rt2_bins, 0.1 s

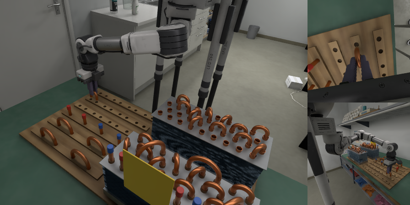R 615 -208 76, 0 0 -100, -100 1 0, 12. Base. Camera 1113 415 596, -69 -41 -59, -55 83 7

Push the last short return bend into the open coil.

0 127 144 136 128 128 119 255 128 128 128
